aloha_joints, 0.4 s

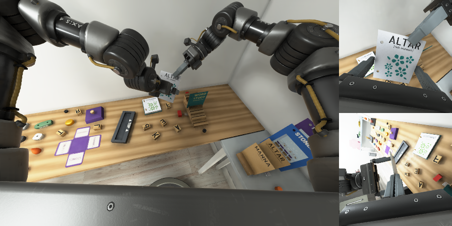R joints 101 16 -95 63 -63 57 -77, 579 -15 1093, -35 71 -60, 63 -30 -72, 2. L joints 115 14 -107 125 -63 -30 -6, 535 32 1048, 63 -30 -72, -42 -91 1, 110. Torso joints 714. Base. Camera 125 2 1402, 60 2 -80, 3 -100 0
[2.009, 0.253, -1.861, 2.182, -1.107, -0.518, -0.101, 1.00, 1.759, 0.273, -1.652, 1.096, -1.097, 1.000, -1.342, 0.02, 0.714, 0.000, 0.000, 0.000]

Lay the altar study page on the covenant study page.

[2.007, 0.253, -1.861, 2.180, -1.105, -0.519, -0.104, 0.93, 1.759, 0.273, -1.652, 1.096, -1.097, 1.001, -1.342, 0.00, 0.714, 0.000, 0.000, 0.000]
